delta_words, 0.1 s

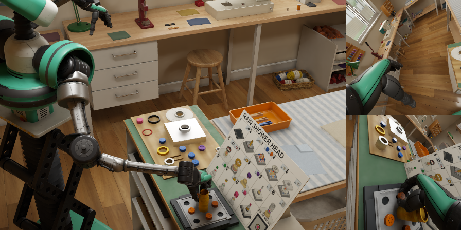R 90 1138 1178, 14 99 -3, 35 -2 94, 17, tips 16 30 124, 24 62 125, 6 63 125, -10 42 57, -22 41 52. L -328 784 1881, 0 100 0, -61 0 -80, 96, tips 15 12 123, 21 -106 124, 4 -106 125, -13 -107 122, -28 -104 102. Base. Camera 1189, 0 56 83, 100 0 0

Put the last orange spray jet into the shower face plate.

R left 1 down 7 tipright 1 close 15t499507499i499499500m500494498r500500500l500500500 L right 0 B500500500
